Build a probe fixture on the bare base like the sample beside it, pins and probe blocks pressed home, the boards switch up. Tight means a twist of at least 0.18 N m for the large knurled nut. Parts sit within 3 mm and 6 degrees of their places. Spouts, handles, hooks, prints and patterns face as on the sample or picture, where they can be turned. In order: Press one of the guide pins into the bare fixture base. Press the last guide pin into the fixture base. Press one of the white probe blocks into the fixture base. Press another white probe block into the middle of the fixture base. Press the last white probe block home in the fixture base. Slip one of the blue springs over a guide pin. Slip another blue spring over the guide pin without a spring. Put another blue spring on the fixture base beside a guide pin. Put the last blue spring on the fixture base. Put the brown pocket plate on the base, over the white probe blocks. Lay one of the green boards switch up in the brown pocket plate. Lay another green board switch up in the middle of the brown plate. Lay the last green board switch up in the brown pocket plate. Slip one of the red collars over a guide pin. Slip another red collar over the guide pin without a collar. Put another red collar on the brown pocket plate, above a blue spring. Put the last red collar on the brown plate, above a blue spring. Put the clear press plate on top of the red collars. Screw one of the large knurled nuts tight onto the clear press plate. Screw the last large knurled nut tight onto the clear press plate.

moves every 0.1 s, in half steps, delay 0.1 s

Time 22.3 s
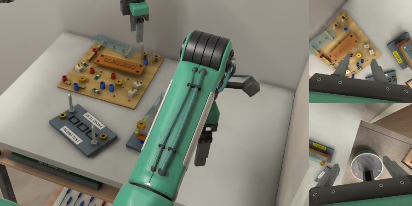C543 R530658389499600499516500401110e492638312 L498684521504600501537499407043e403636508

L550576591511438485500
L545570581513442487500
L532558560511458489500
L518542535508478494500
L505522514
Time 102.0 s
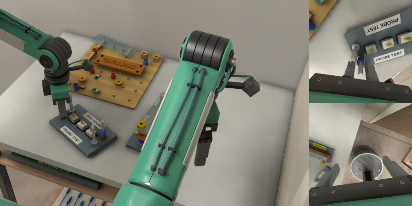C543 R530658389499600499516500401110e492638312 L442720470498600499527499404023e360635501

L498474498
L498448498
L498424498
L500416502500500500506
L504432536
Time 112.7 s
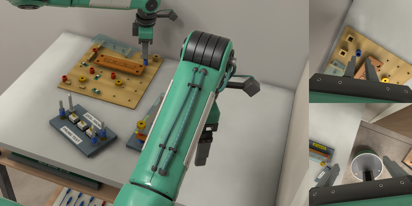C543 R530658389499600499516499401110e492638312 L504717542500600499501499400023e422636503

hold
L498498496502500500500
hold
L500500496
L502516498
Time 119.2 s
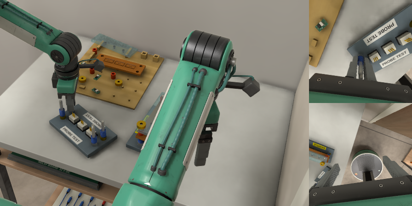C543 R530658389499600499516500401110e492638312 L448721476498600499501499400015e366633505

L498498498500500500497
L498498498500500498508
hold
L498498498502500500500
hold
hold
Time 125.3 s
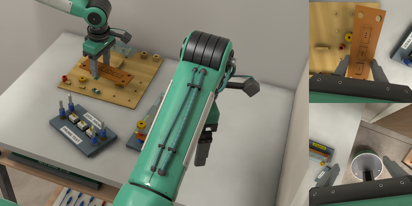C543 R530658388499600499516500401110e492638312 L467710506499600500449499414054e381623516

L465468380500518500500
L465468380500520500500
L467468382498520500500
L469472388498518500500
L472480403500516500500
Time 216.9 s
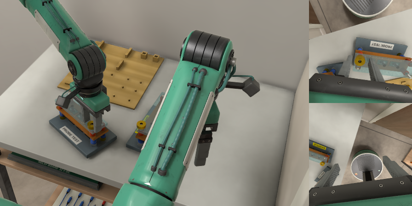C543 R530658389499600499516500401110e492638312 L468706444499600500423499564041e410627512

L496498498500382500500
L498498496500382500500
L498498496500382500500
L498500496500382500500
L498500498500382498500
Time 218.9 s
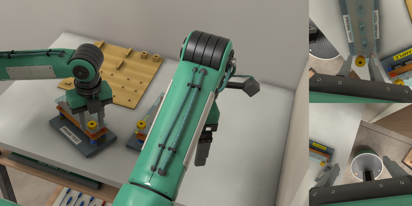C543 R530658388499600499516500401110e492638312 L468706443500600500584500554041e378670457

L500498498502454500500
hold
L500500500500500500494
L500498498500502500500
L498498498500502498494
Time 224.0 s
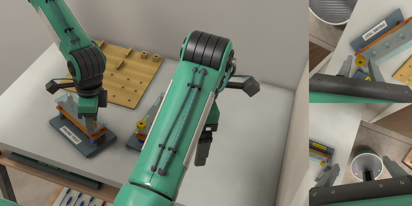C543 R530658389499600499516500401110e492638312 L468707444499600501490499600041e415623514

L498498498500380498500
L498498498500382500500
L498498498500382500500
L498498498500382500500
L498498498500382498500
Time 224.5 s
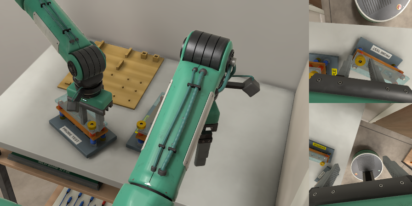C543 R530658388499600499516500401110e492638312 L468706444499600500411499546041e408630511

L496498498500382498500
L496498496500384500500
L498498496500382500500
L498500498500380500500
L498500496500382500500
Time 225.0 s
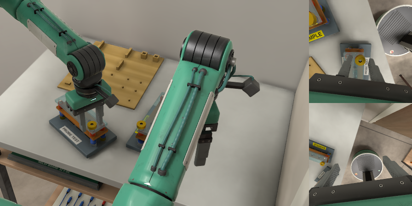C543 R530658389499600499516500401110e492638312 L468706444499600500426499433041e401637507

L500498498500382498500
L500498496500382498500
L498498496500382500500
L498498496500382500500
L500498498502382500500
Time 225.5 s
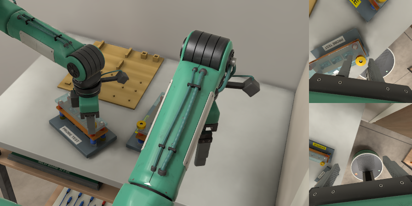C543 R530658389499600499516500401110e492638312 L468706443500600499526499403041e392648498

L500500498502382500500
L500500498500382498500
L498498498500382498500
L498498498500382498500e475548411
L500498498502382500500
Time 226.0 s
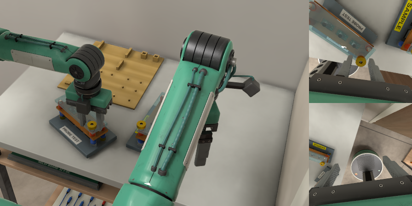C543 R530658388499600499516500401110e492638312 L468707443500600499598500480041e382661479

L500498498502382500500
L500498498500382498500e491536390
L500498498500390498497
L498498498502432500500
L498498498502476500500
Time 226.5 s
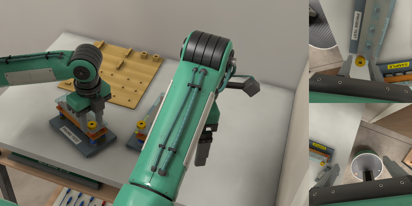C543 R530658388499600499516500401110e492638312 L468706443501600499564500577041e377672450

L500498500502498500497
hold
L500498498500500500497
L500498498
L498498498500502500497
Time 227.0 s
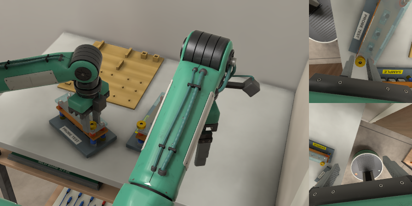C543 R530658389499600499516500401110e492638312 L468706443500600500555500583032e377672447

hold
L498498498500500498497
hold
L500498498500500500497
hold
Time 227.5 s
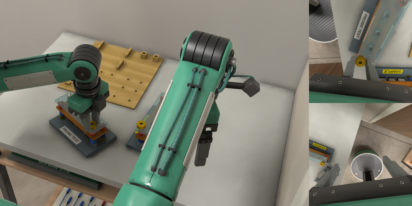C543 R530658388499600499516500401110e492638312 L468706443501600500555499583026e377672447

hold
L500498498500508500500
L500500498500546500500e503488552
L500500498500588500500
L498500498502608500500
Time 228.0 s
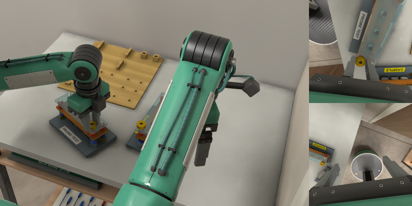C543 R530658388499600499516500401110e492638312 L468706443500600500566500575025e377671451

L498500498500612500500e517462609
L496500498500612502500
L496498498502612500500
L496498498502612500500
L496498498500612502500
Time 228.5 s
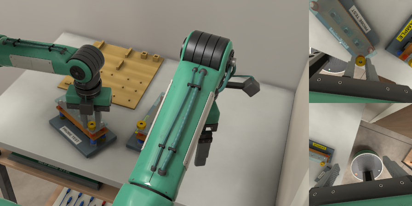C543 R530658389499600499516500401110e492638312 L468707443501600500598499483024e382661478

L496498498500612502500
L496498500502614500500
L496498500502612500500
L496498500502612502500
L496498500502612502500
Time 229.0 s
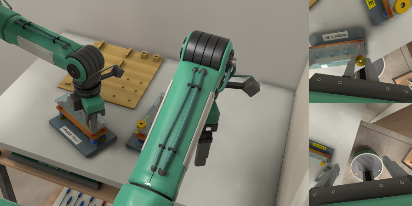C543 R530658388499600499516500401110e492638312 L468707443501600499535499406024e391649496

L496498500502612502500
L496498500502612502500
L496498500502612502500
L496498500502612502500
L496498500500604500500
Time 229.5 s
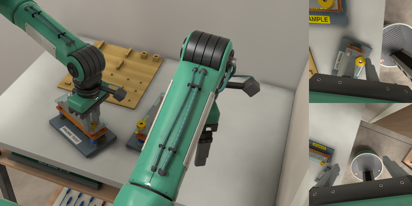C543 R530658388499600499516500401110e492638312 L468707444500600500437500422024e400638506

L496498500500566500500
hold
hold
hold
L496502498502500502490
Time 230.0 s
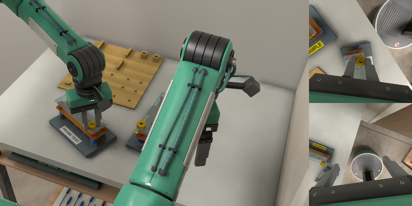C543 R530658388499600499516500401110e492638312 L468707444500600499407500463024e403634509

L496506498502508502490
L498506498502548500490
L498506498502584500500
L498506498502566502500
hold
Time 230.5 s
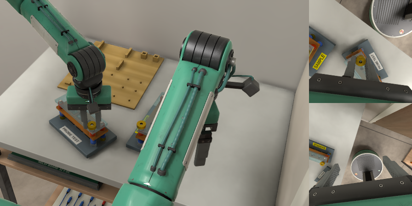C543 R529658388499600499516500401110e492638312 L468707444500600500400500500024e406632510

L496506498500506500500
L496506498500504500500
hold
L496506498500506500500
L496506498500522500500
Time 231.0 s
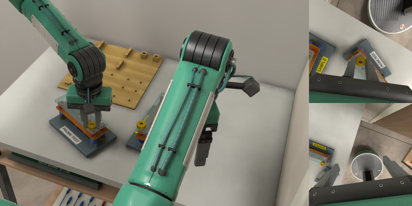C543 R530658388499600499516500401110e492638312 L468707444499600500400499505024e407631510

L496506498500536500500
L496506498500530500500
hold
hold
L498502498502502500510
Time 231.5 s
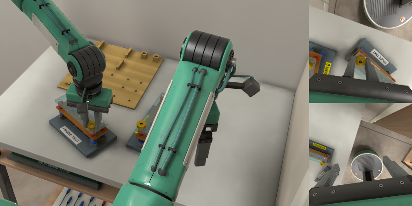C543 R530658388499600499516500401110e492638312 L468707444500600500402500522024e407630511

L498498498500500500509
hold
hold
hold
hold
hold
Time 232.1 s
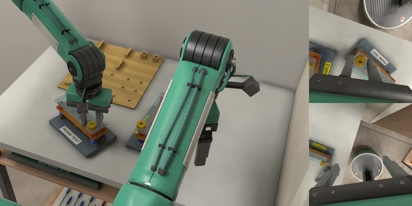C543 R530658388499600499516500401110e492638312 L468707444500600499402500522033e407630511

L498476498
L496458504500498500506
L488460539500496500500
L478476575500492500500
L472496602500490500500
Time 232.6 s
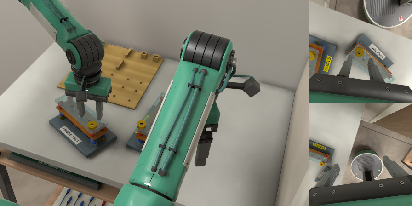C543 R530658388499600499516500401110e492638312 L467700450500600500402500520039e406625514

L469510612500490500500
L469518616500492500500
L471518614502490500500
L471518612502490502500
L471518614500490502500
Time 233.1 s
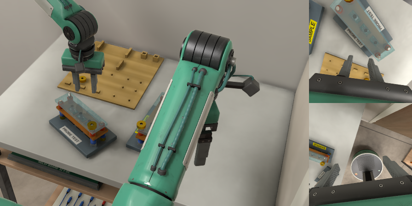C543 R530658389499600499516500401110e492638312 L459704480500600500401500510039e392605524

L469520616500490500500
L469520612500490500500
L472526602502490500500
L475532588502492500500
L483538557
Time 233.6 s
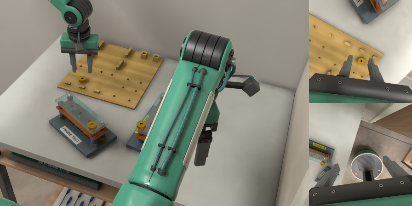C543 R529658389499600499516500401110e492638312 L453710508499600499400499502039e386593527

L492536529500498500500
L496522506
hold
L498498498
hold
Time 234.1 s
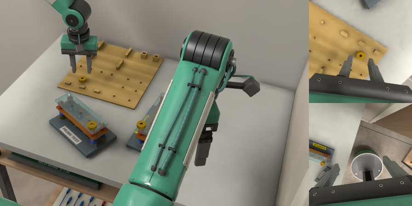C543 R530658389499600499516500401110e492638312 L451717516499600499400499499039e386596526

L498500498
L498510500
L496524500
L496532500
L498534498
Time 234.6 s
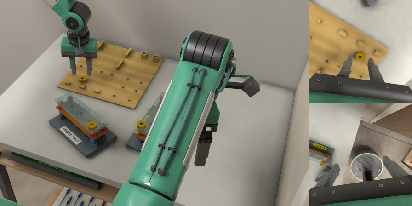C543 R530658389499600499516500401110e492638312 L450721517499600499400499500039e387598526

L498526498
L498518496
L498508498
hold
hold
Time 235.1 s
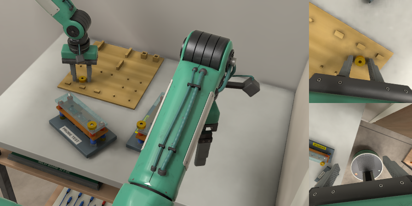C543 R530658389499600499516500401110e492638312 L450727517499600499400499499039e388603524

L500498498502500500461
hold
hold
hold
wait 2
L498472494500492498500
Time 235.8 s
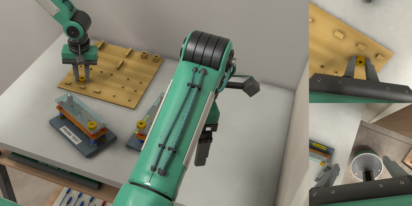C543 R530658389499600499516500401110e492638312 L450727517499600500400499499023e388603524

L497452490500482498500
L497452482500468500500
L498468472498454500500
L498476470498442500500
L496482472500434500500
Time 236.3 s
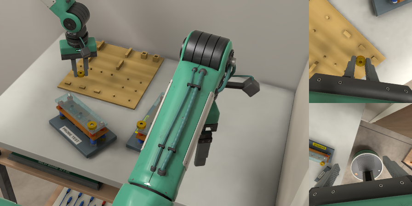C543 R529658388499600499516500401110e492638312 L450719514500600500403499477023e386597526

L496482472500432500500
L496480470500432500500
L496480466500432500500
L496480466500432500500
L498478464500432498500
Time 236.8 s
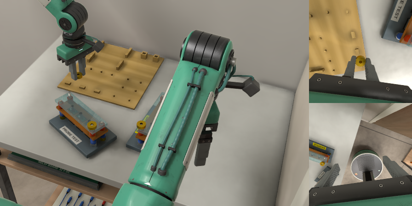C543 R530658389499600499516500401110e492638312 L449714505499600499440499420023e385595526

L498478464500432498500
L496480464498432500500
L496480466498432500500
L498480466500430500500
L496480464500430500500
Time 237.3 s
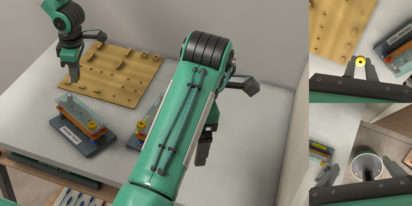C543 R530658389499600499516500401110e492638312 L449709496500600499499499400023e384593526

L496480464500432500500
L496478466500432498500
L496480466500432498500
L498480466500432500500
L498480466498432500500e506504500
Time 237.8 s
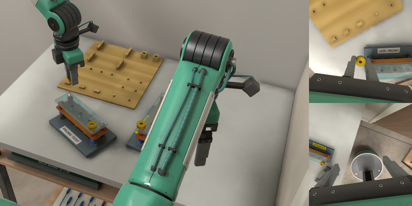C543 R530658388499600499516500401110e492638312 L448704487501600500559499419023e383593526

L496482466498430500500
L496484470500430500500
L496486472500434500500
L496486474500436498500
L496490474500442498500
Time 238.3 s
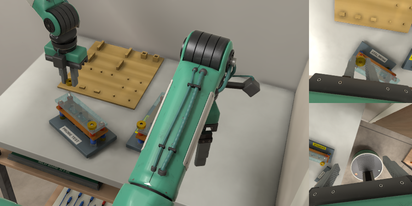C543 R530658388499600499516500401110e492638312 L448700480500600500595500469023e384594526

L497506478500460500500
L499520482500478500500
L499516490500490500500
L498504496
L498498498
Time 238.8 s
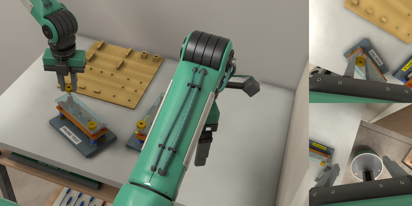C543 R530658389499600499516500401110e492638312 L448702476501600500600499496023e384600525

hold
hold
L498504498500498500500
L498510498498498502500
L498512498
L500512498
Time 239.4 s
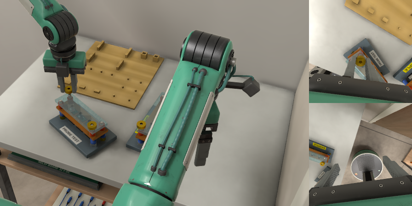C543 R530658388499600499516500401110e492638312 L447704476500600499600500496023e384601525

L498510498
L498508498
hold
L498502498
hold
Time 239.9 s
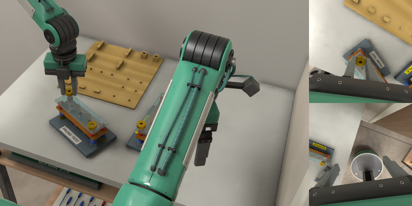C543 R529658388499600499516500401110e492638312 L447706476499600499600500496023e384603524

hold
L498500498502546500504
L498500498502592500500
L498500498500610500500
L498500498500612500500
L498500498502612500500
